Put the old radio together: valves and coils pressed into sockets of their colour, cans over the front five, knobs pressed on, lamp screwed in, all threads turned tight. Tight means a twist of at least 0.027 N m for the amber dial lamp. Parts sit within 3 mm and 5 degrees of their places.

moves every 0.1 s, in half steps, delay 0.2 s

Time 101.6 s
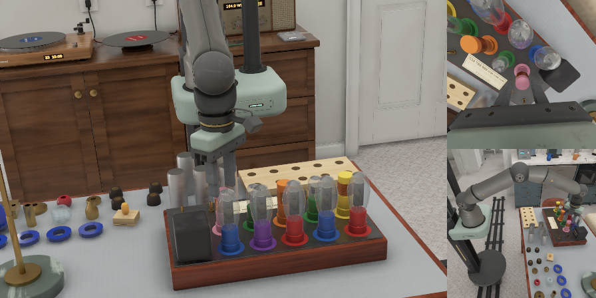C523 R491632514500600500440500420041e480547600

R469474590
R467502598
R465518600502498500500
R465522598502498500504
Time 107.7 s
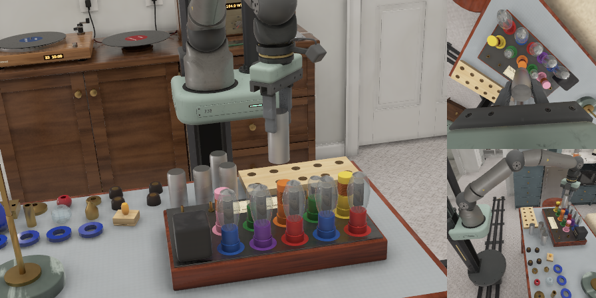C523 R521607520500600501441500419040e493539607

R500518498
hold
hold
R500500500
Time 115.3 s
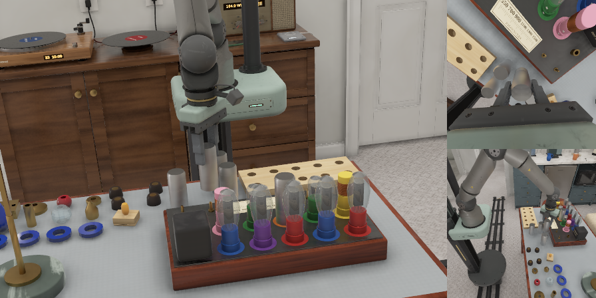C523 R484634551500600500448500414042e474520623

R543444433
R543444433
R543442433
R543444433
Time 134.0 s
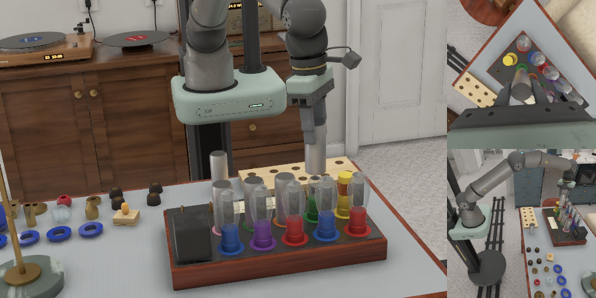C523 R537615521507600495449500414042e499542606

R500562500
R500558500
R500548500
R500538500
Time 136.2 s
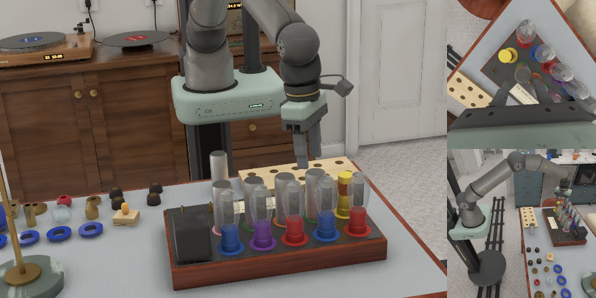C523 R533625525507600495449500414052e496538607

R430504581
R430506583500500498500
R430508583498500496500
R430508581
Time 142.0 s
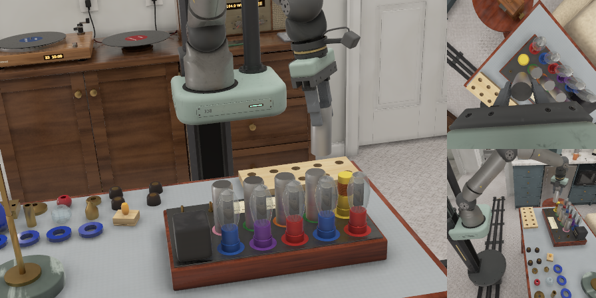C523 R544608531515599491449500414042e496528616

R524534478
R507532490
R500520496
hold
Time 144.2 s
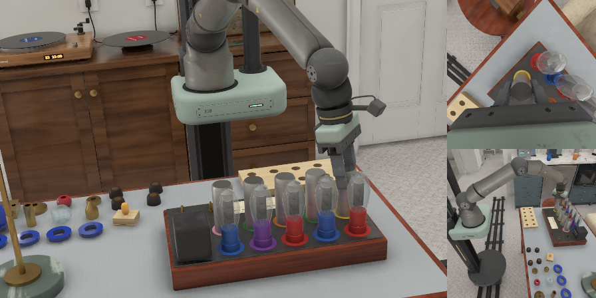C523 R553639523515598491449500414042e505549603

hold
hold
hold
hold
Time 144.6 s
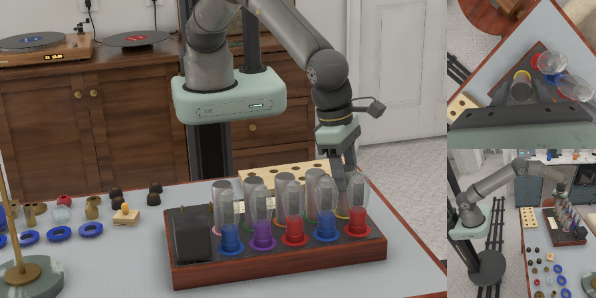C523 R553640523515598492449501414052e505549603

hold
R500470500
R494440502
R471426512
R446434524500500502500
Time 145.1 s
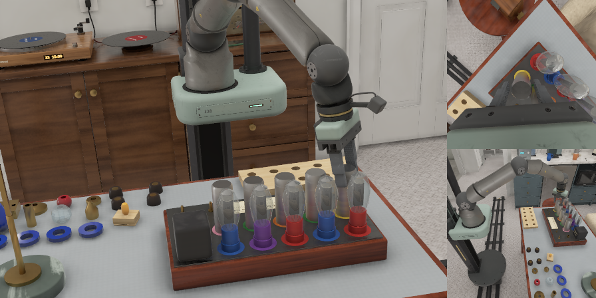C523 R553635523515598491449501414052e505548603

R423466534502504504500
R409502541504508504500
R401522541504510504500
R401524543504508504497
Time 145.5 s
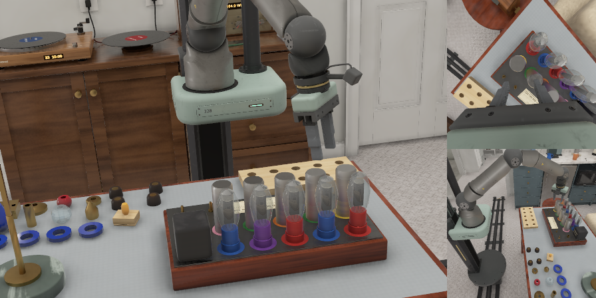C523 R540625529513599492447500415052e498536610

R403526543504508504500
R401528543504508504500
R403528541504506504500
R403528541504506504500
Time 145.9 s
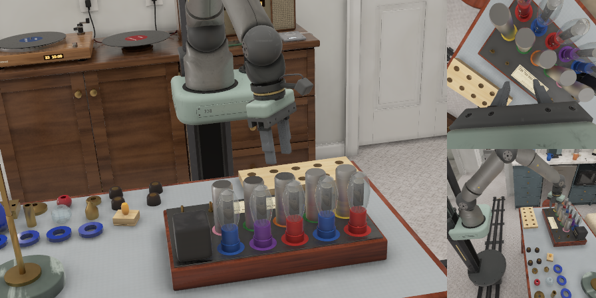C523 R518631538510599493441500419049e488527616

R403528543504506504500
R403526543504506504500
R403526543504508504500
R403526541504508504497
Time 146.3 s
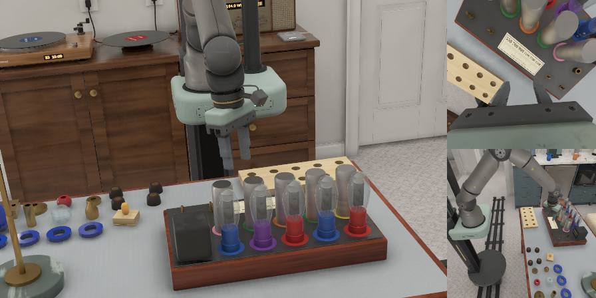C523 R496637548507600495437500422049e479523620

R403526543504506504500
R403528543504506504500
R403528543504508504500
R403528541504508504500
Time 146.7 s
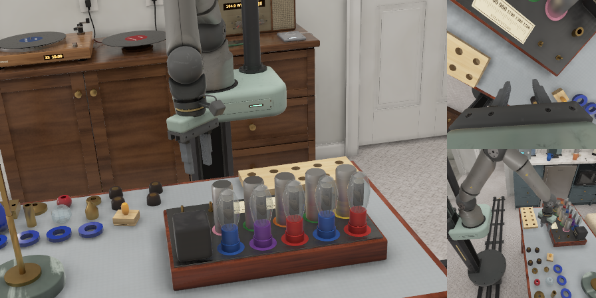C523 R475643557504600497433500426046e471521623

R407536539504506504500
R415544536504506504500
R444552526
R473552512500502502500
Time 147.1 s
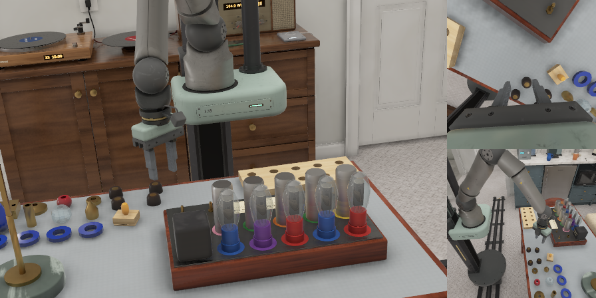C523 R454650566501600500429500429046e462521624

R490538505
R496520502
R500508500
hold
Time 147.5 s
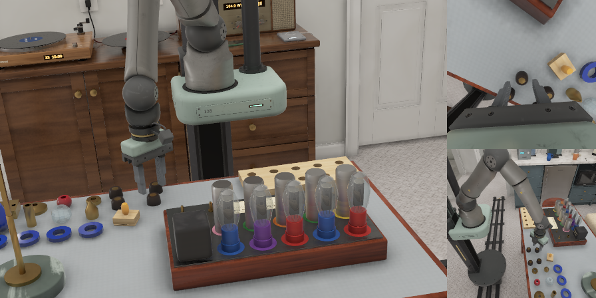C523 R448659569500600500428500430046e458526620

hold
hold
hold
R500516498
R502532496
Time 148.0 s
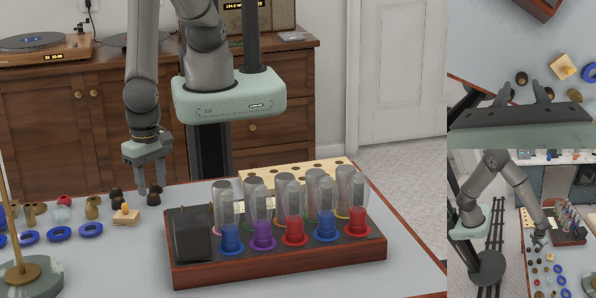C523 R448660569500600500428500430046e458527620

R502536496
R500528498
R500516500
hold
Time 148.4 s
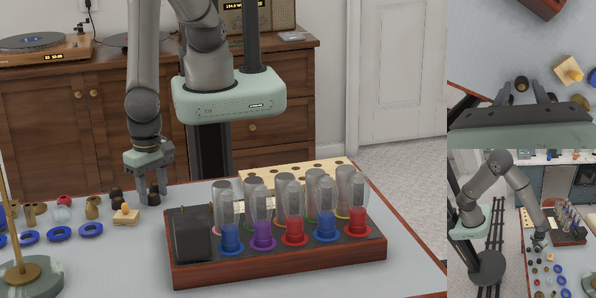C523 R448666568500600500428500430046e457530616

hold
R500500500500500500497
hold
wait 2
R500500500500500500497
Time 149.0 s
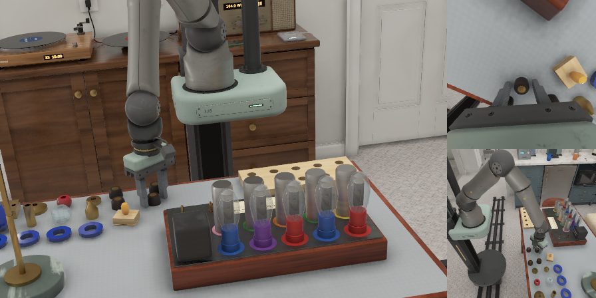C523 R448668568500600500428500430046e457532615

hold
R500500500500500500497
hold
R500500500500500500497
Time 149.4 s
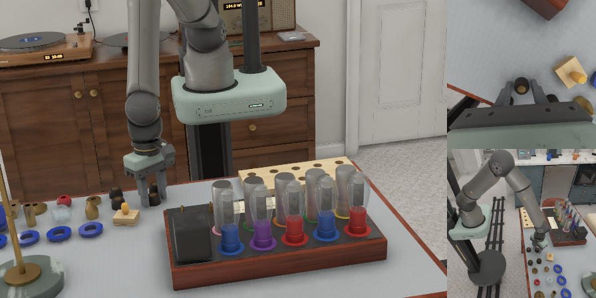C523 R448668568500600500428500430040e457532615

hold
R500500500500500500497
hold
hold
hold
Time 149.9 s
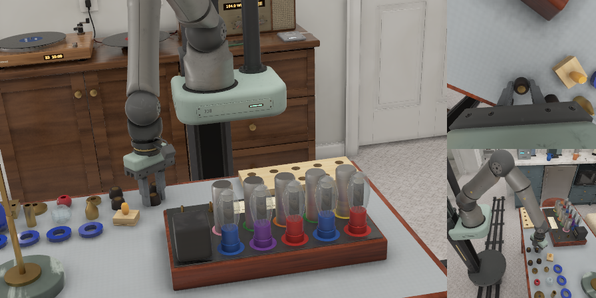C523 R448668568500600500428500430033e457532615

R502474498
R509446491
R526430474500502500500
R543432455500504500500
R558442444500504500500
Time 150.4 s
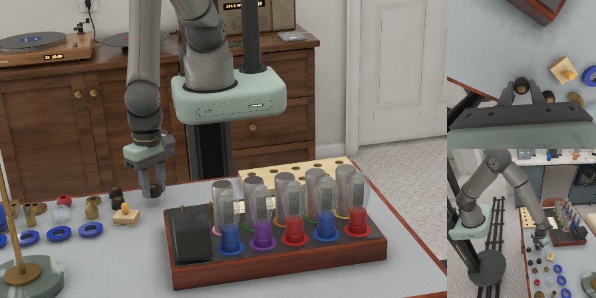C523 R450660567500600500428500431033e458528618

R565452437500504500500
R567456433500504500500
R567458433500504500500
R567458433500506500500
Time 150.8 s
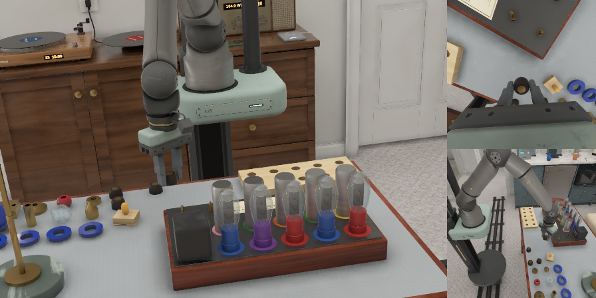C523 R463647554499600500426500433033e466525619

R565462433
R563478436500504500500
R558502442500504500500
R539528463
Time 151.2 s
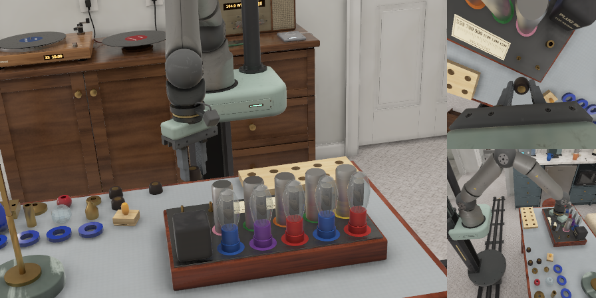C523 R477639539499600500424500435033e474528615

R515544485
R500536498
R500520500
hold
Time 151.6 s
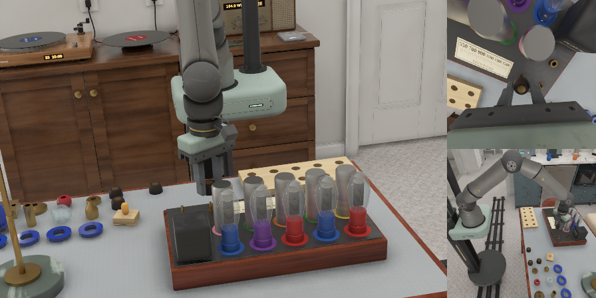C523 R484645532499600501423500437033e479536608

R498502500
hold
R500500500
hold
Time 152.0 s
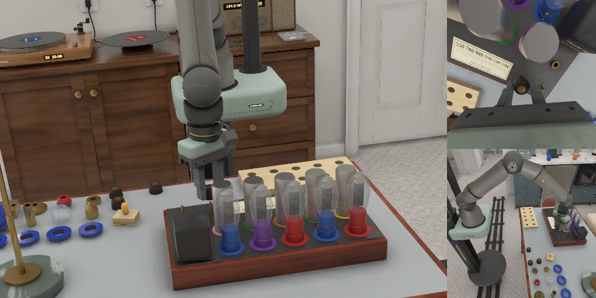C523 R484646532499600500423500436033e478537607

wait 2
R500506500500502500490
R500510500500502500490
R500514500500500500490
R500518500
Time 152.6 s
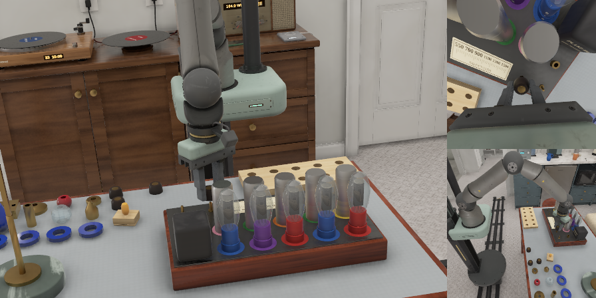C523 R484647532499600500422500437032e478537607

R500526498
R500532498
R500538500
R500534500
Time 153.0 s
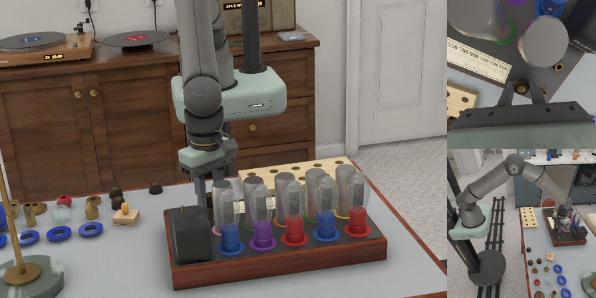C523 R484652532499600500422500437032e479539605

R500536502
R500532502
R500512502
R500498502
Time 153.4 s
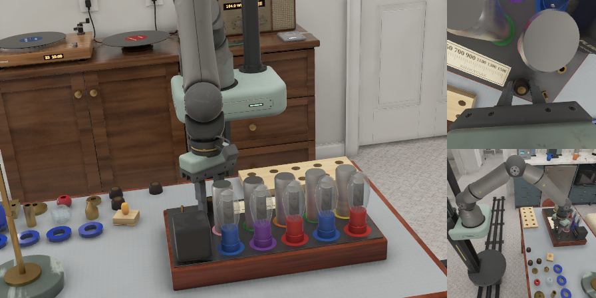C523 R484654532499600500422499437033e479541604

R500494502
hold
hold
R500494502502500500514
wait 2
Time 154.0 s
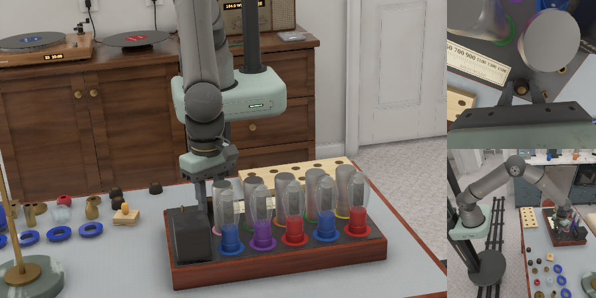C523 R484654532499600500422499437032e479541604

hold
hold
hold
R498474500
R494446504
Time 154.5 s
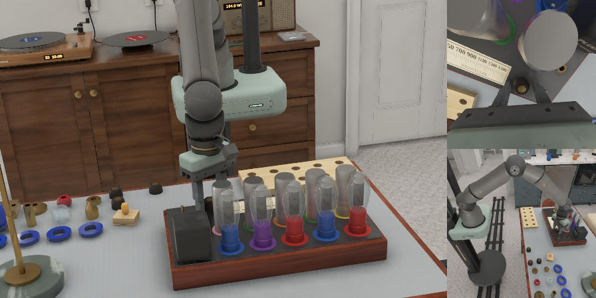C523 R484653532499600500422500437046e479541604

R470440520
R443454536
R422480546
R414506550
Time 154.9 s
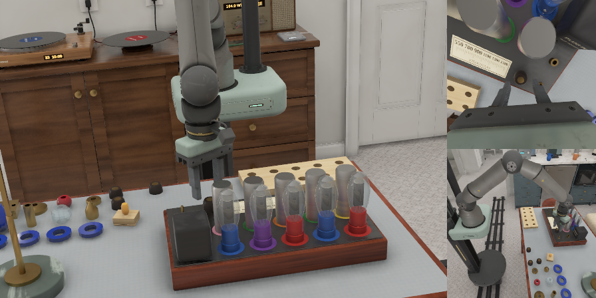C523 R481645534499600500422499437046e477535609

R412518552
R412516554
R412516554
R412518552500500498500
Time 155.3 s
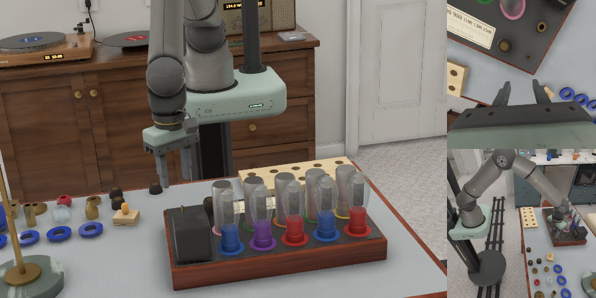C523 R463644545499600500422500437046e468529615

R412516552
R412516552
R418528550
R428540545
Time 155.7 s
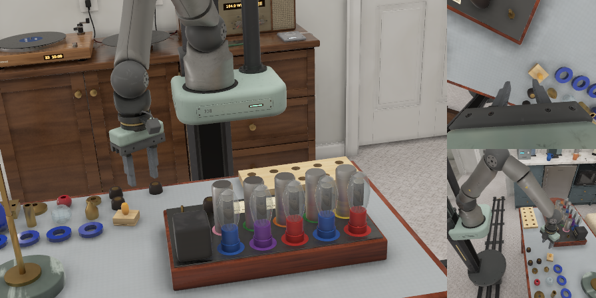C523 R443647557500600500422500437046e457526620

R452546529
R477546514
R492534505
R498518502
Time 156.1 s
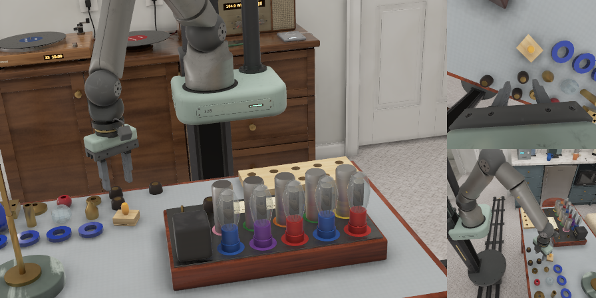C523 R428655566500600500422500437046e448529622

R500508500
hold
hold
hold
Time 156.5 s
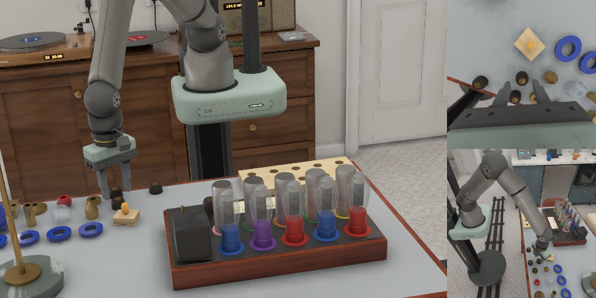C523 R427660567500600500422500437046e447531620

hold
R500514498
R500530496
R500534496
R500528498
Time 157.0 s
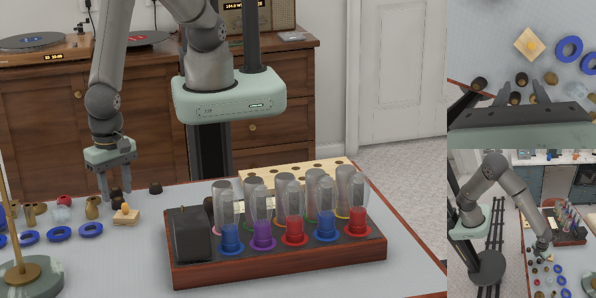C523 R427662566500600500422500437046e447532619

R500518500
R500506500
hold
R500498500498500500497
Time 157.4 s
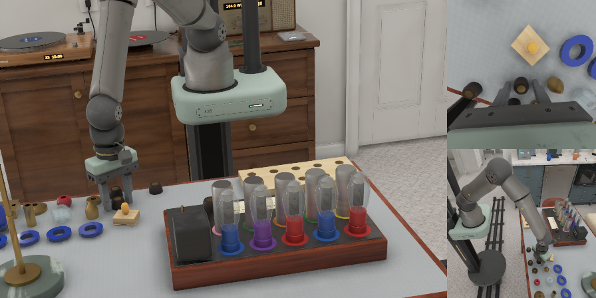C523 R427668566500600500422500437046e446536616

R500500500
R500500500500500500497
R500500500502500500497
R500500500500500500497
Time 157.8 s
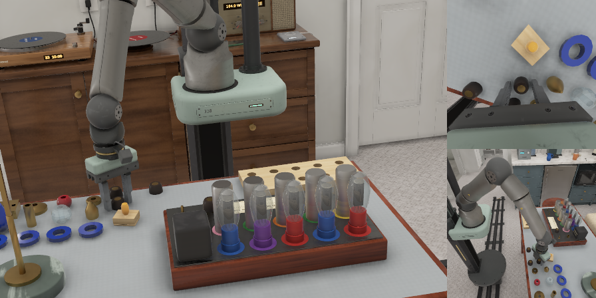C523 R427668566500600500422500437042e445536617

R500500500500500500497
R500500500500500500497
R500500500500500500497
R500500502500500500497
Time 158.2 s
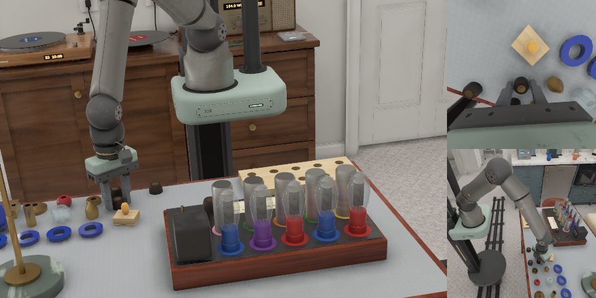C523 R427667566500600500422500437036e446536616

R500500500500500500497
R500500500
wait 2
R500500500500500500497
hold
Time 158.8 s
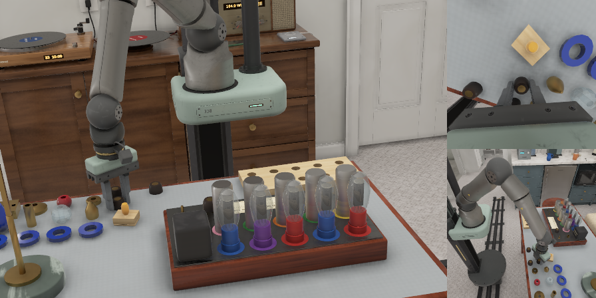C523 R428667566500600500422500437033e445536616

hold
R504472496
R511442491
R532430474
R551434456
R567442441
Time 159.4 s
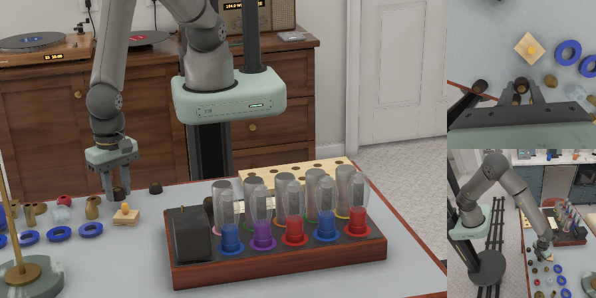C523 R429659564500600500422500437033e447532619

R573452437
R577458434
R577458434
R577458436
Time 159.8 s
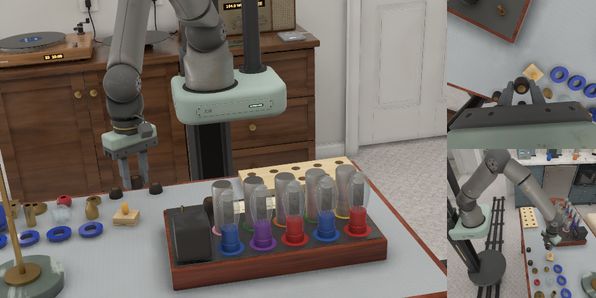C523 R444647552500600500422500437033e457528618

R575462435
R575478435
R569498441
R545526463
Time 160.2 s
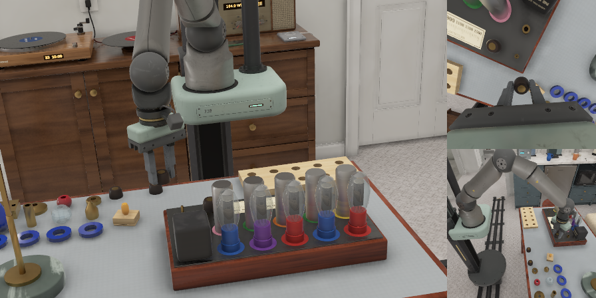C523 R461639537500600500422500437033e466530614

R517544485
R502538496
R500522498
R500508500
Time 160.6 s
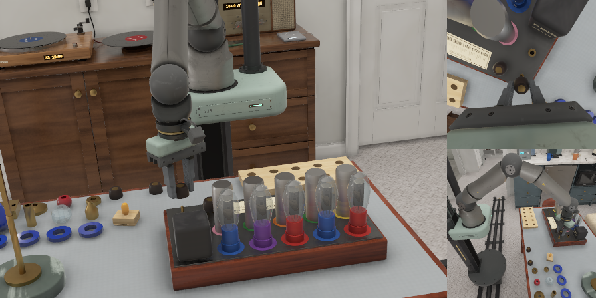C523 R469645530500600500422500437033e471537607

hold
hold
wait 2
R498506500500500500490
R498512500500500500490
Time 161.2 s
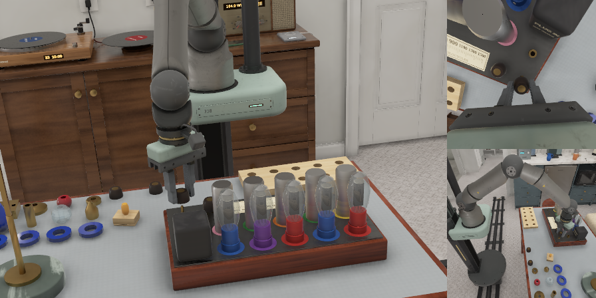C523 R469646530500600500422500437033e471539606

R498516500500500500490
R500518500
R500526500
R500532500
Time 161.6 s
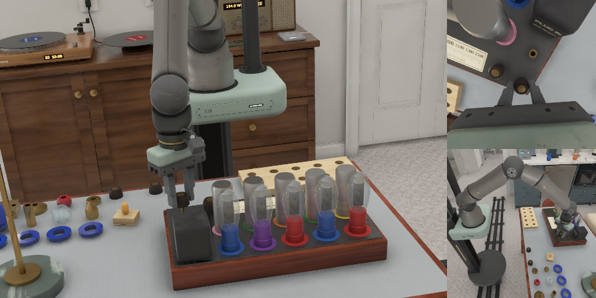C523 R469649530500600500422500437032e470540606

R500536500
R500534500
R500534500
R500530502
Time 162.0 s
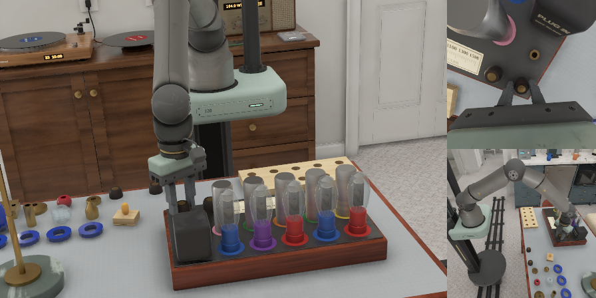C523 R469653530500600500422500437032e470543604

R500514502
R500500502
R500496502
hold
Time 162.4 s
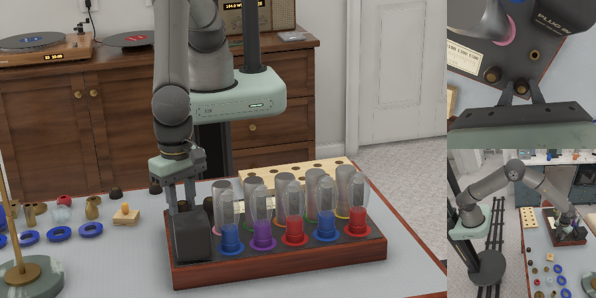C523 R469654530500600500422500437032e470543604

hold
R500496502500500500514
hold
hold
hold
